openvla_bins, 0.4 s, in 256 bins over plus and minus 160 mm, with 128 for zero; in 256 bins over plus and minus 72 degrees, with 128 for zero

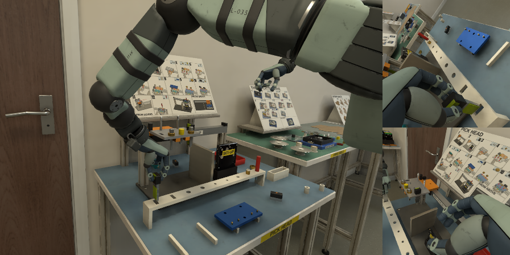R 281 -148 816, -29 89 -35, -91 -14 39, 29, tips 12 18 105, 20 60 105, 5 61 105, -8 34 55. L -95 134 597, -7 97 22, -80 8 -59, 11, tips 13 -26 104, 20 -50 105, 6 -51 105, -9 -34 51. Base. Camera 401, 5 -98 -21

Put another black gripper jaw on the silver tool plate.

128 128 128 128 128 128 93 128 128 128 128 128 128 128 128 128 128 128 128 126 101 128 129 103 122 0 128 128 128 128 128 128 128 128 128 128 127 126 128 128 128
